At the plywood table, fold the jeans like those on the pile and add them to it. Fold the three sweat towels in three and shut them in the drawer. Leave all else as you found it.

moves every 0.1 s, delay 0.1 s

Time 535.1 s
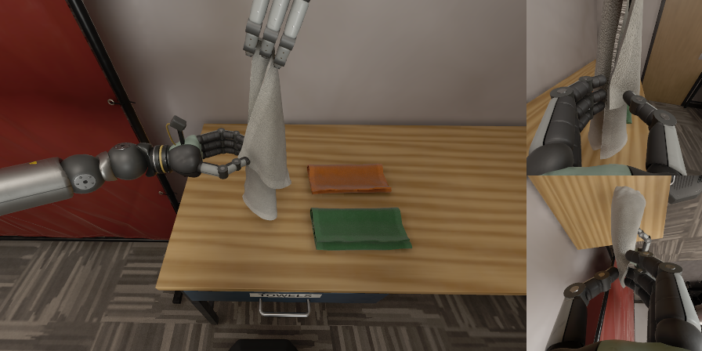C548 R504537346473594521482517403000t500498640i523525647m500516643r477521647e580479273 L491592343599504514514499401021t500521645i523481647m500482647r477480647e369563276 E500549

L502500502i500501500m500502500
L502499501t500492497i500504498m500507498r500505498
L501499501t500484493i500509496m500510496r500509496
L501499502t500481491i500511496m500511496r500510496
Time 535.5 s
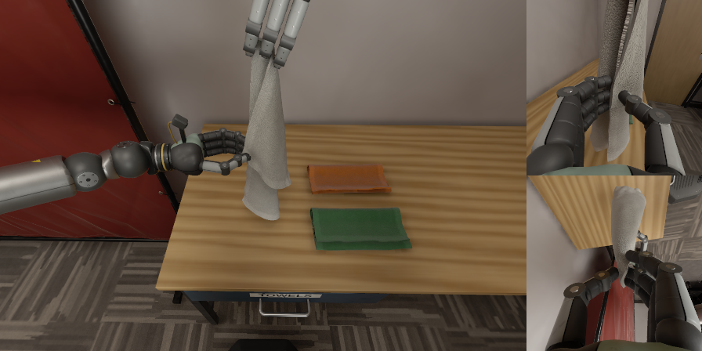C548 R504537346473594521482517403000t500498640i523525647m500516643r477521647e580479273 L491592344599504514514499401009t500514645i523487647m500487647r477487647e370563277 E500549

Lt500486493
Lt500491496i500503500m500507498r500503500
Lt500495498i500499501m500507498r500499501
Lt500498500i500497502m500505499r500497502
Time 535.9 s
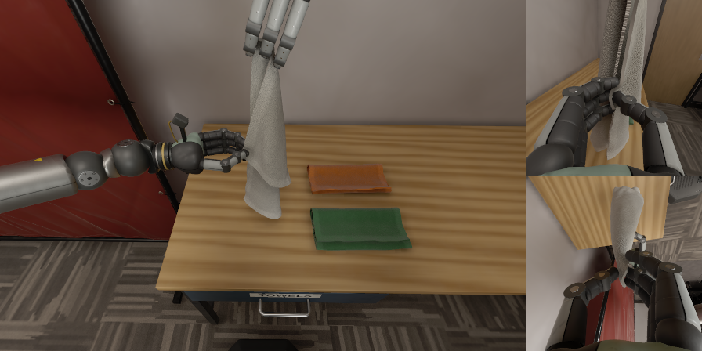C548 R504537346473594521482517403000t500498640i523525647m500516643r477521647e580479273 L491592345599504514514499401000t500506642i523497643m500489646r477496643e370564278 E500549

Lt500500501
Lt500501500i500497501m500504499r500497501
Lt500501501i500498501r500498501
Lt500502501i500498501
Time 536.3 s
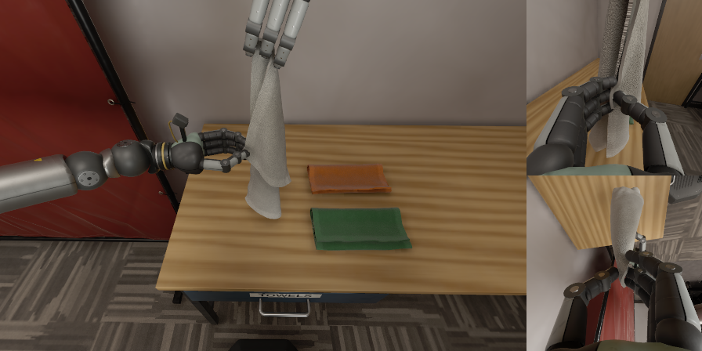C548 R504537346473594521482517403000t500498640i523525647m500516643r477521647e580479273 L491592345599504514514499401001t500508643i523494645m500489647r477493645e370564278 E500549

Lm500503499r500499501
Lr500499501
Lt500501501
hold
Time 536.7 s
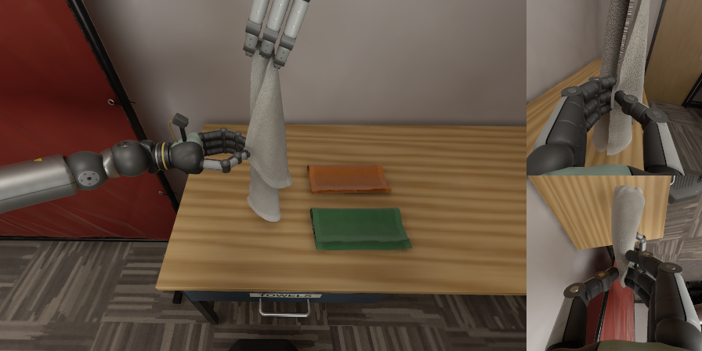C548 R504537346473594521482517403000t500498640i523525647m500516643r477521647e580479273 L491592345599504514514499401001t500509644i523492646m500490647r477491646e370564278 E500549

Li500499501
hold
hold
hold
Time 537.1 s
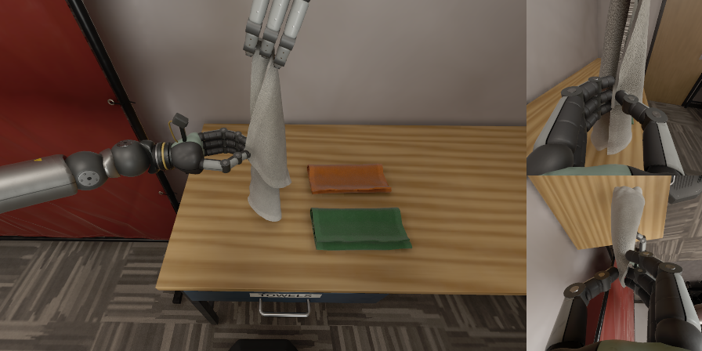C548 R504537346473594521482517403000t500498640i523525647m500516643r477521647e580479273 L491592345599504514514499401002t500510645i523491647m500491647r477491647e370564278 E500549

hold
hold
hold
hold
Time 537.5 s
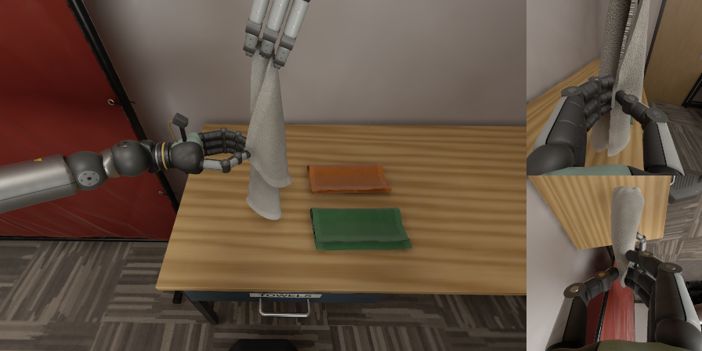C548 R504537346473594521482517403000t500498640i523525647m500516643r477521647e580479273 L491592345599504514514499401002t500510645i523491647m500491647r477491647e370564278 E500549

hold
Lm500501500
hold
hold
hold
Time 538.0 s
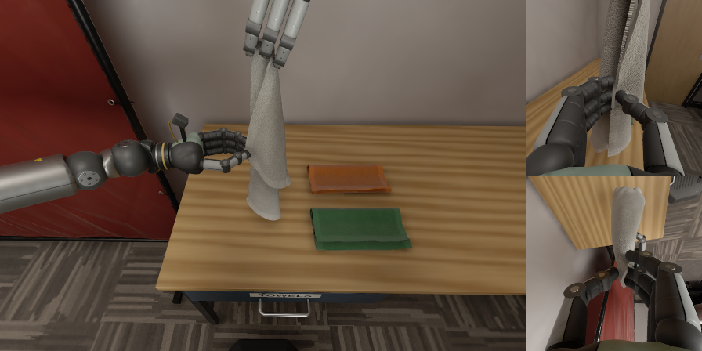C548 R504537346473594521482517403000t500498640i523525647m500516643r477521647e580479273 L491592345599504514514499401002t500510645i523491647m500491647r477491647e370564278 E500549

hold
hold
hold
hold
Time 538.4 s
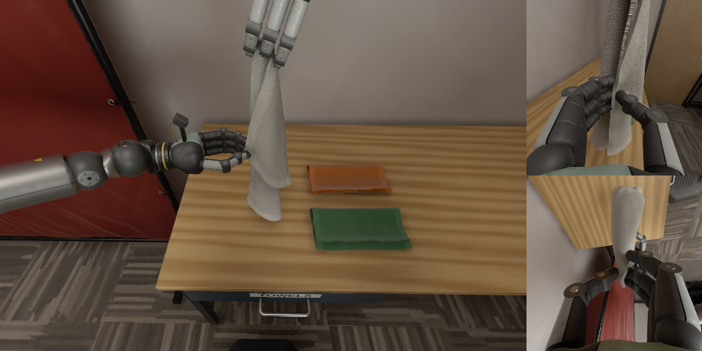C548 R504537346473594521482517403000t500498640i523525647m500516643r477521647e580479273 L491592345599504514514499401002t500510645i523491647m500491647r477491647e370564278 E500549

hold
Lt500487494i500495499m500509496r500494500
Lt500483490m500511495
Li500494499r500493500
Li500492501
hold
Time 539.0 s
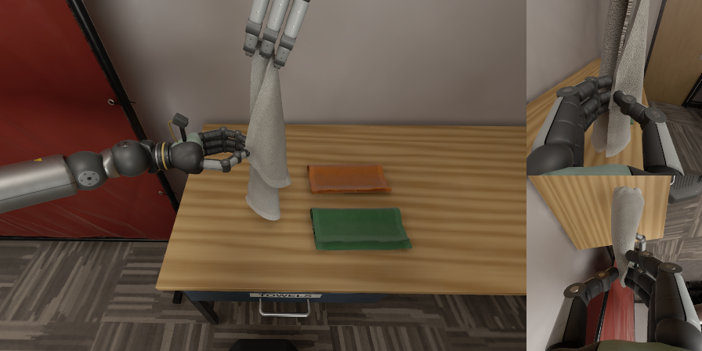C548 R504537346473594521482517403000t500498640i523525647m500516643r477521647e580479273 L491592345599504514514499401000t500506643i523487646m500491646r477486646e370564278 E500549

Lm500512495
Lt500488493
hold
hold
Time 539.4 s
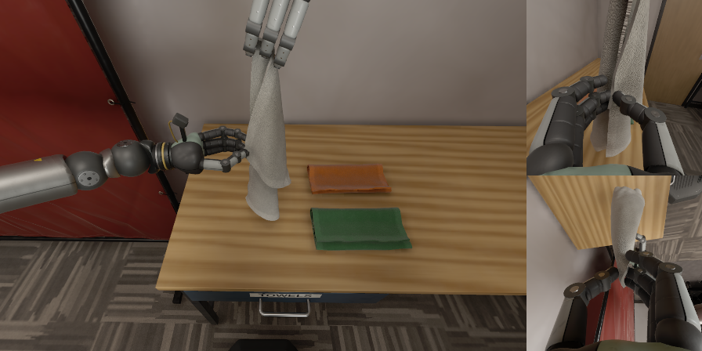C548 R504537346473594521482517403000t500498640i523525647m500516643r477521647e580479273 L491592345599504514514499401000t500506642i523481647m500490646r477484647e370564278 E500549

hold
R502500499500503501500 L499498500501500502500
R502500501499508502500 L496496502501500504500
R503501502497513503500 L493494504501500506500
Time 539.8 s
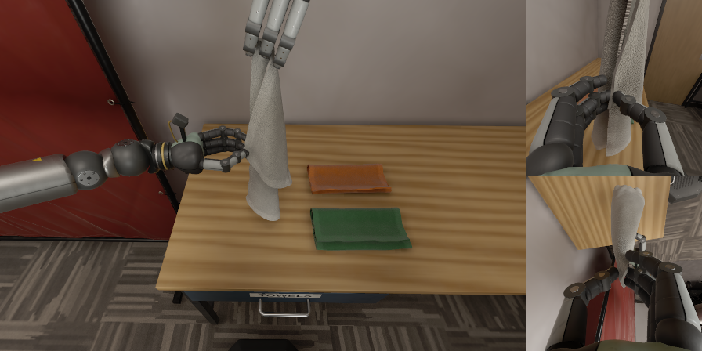C548 R505537346473594522480517403000t500498640i523525647m500516643r477521647e581480273 L491592345599505514514500401000t500506642i523481647m500490646r477484647e370563277 E500549

R503501503496516503500 L490492505501499508500e498485498
R503501504496518504500 L489492505501499509500
R503501503496518504500 L490492505501500509500
R504501503496518504500 L490492505501500509500
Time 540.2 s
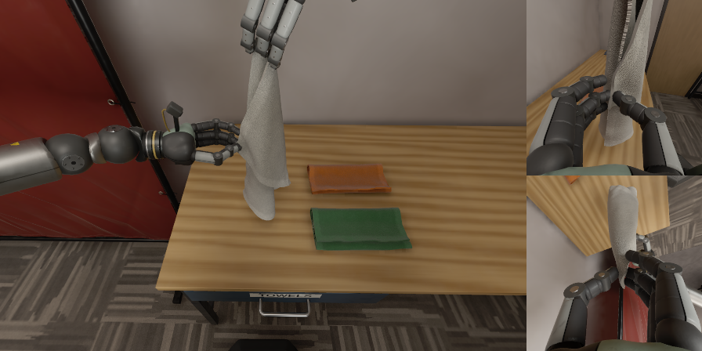C548 R505538348473594523457510410001t500498640i523525647m500516643r477521647e581481276 L486590347598516516515503401000t500506642i523481647m500490646r477484647e369558276 E500549

R504501503496518503500 L490491506501499509500
R503501503496517503500 L490491506501499509500
R502501503496518504500 L490491505501499508500
R503501503496518504500 L490491504501500508500
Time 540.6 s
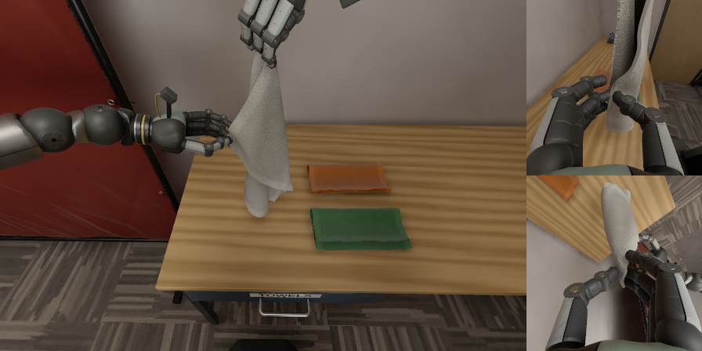C548 R506538350474594524435502424000t500498640i523525647m500516643r477521647e581483278 L481587350594528517516506401000t500506642i523481647m500490646r477484647e368553274 E500549

R504501504496517504500 L491490504501500509500
R504501504496518504500 L492490505501499509500
R503501503496518504500e498502505 L492490505501499509500
R503501503497518504500 L491489504501500509500
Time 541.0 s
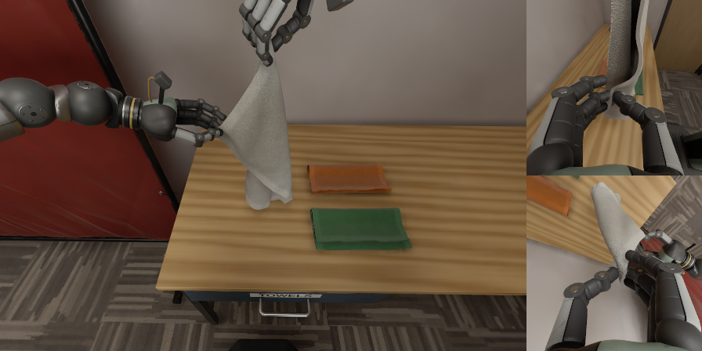C548 R507539353475594525417492445000t500498640i523525647m500516643r477521647e581484281 L476583353590540518516509402000t500506642i523481647m500490646r477484647e368548274 E500549

R503501503497518504500 L491489503501500509500
R503501503496517505500 L492490503501499509500
R503501503496518505500 L493489504501499509500
R503501504496518504500 L493488504501500509500
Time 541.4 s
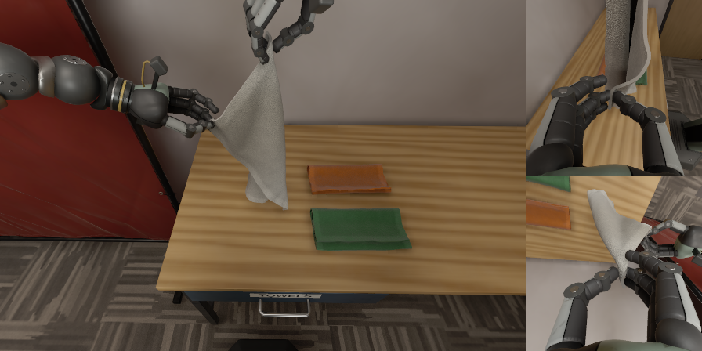C548 R508540355476594526406484470000t500498640i523525647m500516643r477521647e581486283 L472580355584551519515513402000t500506642i523481647m500490646r477484647e369543275 E500549

R503501504497518504500 L493488504501500509500
R503501503497518504500 L493488504501499508500
R504501503496518504500e496500501 L494488503502499508500
R503501503497517505500e496497497 L495488503501500509500
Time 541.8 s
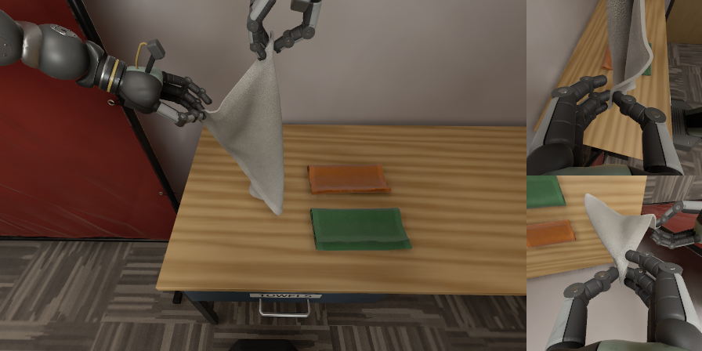C548 R509541357478594527403477499000t500498640i523525647m500516643r477521647e580488286 L468575357577561521514516402000t500506642i523481647m500490646r477484647e371537276 E500549

R503501503497517505500 L494487504501499509500e511480507
R504501503497518505500 L495487504501499509500e511479506
R503501504497518505500 L496487504501499509500
R503501504497518505500e497503504 L496487503501500509500
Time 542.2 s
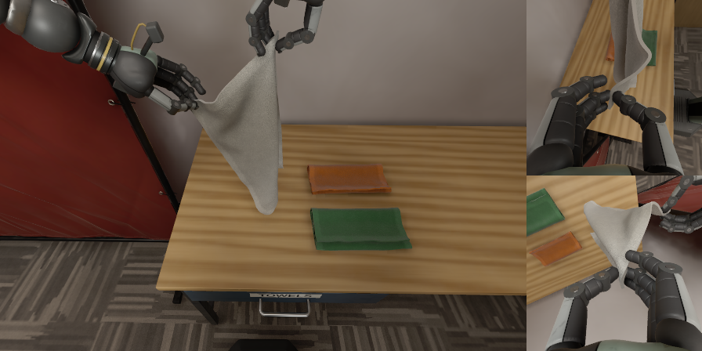C548 R510542359478594528408471526000t500498640i523525647m500516643r477521647e580487286 L465570360568570523513519403000t500506642i523481647m500490646r477484647e375529278 E500549

R503501503497518505500e495499500 L496486503501500509500
R503501502497518505500 L496486503501499509500
R503501502497517505500 L497486503501499509500
R503501504497517505500 L498486504501499509500
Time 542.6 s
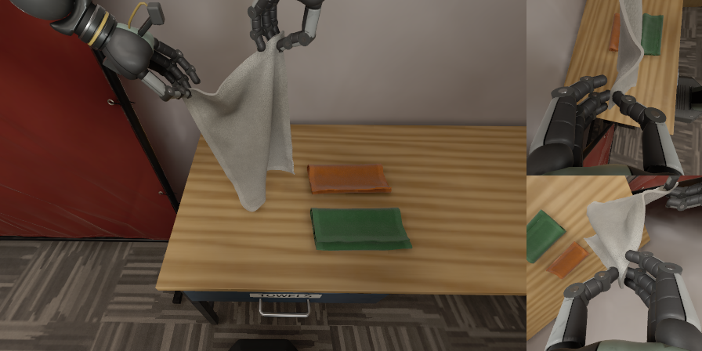C548 R510543361479593529421466551000t500498640i523525647m500516643r477521647e579488286 L462564362558578524511522403000t500506642i523481647m500490646r477484647e380521280 E500549

R504501505497518505500e494499502 L499486504501499508500
R503501504497518505500e494497498 L499486504501500508500
R503501502497518505500e496500502 L498486503502500509500
R503501502497517505500 L498486503501499509500
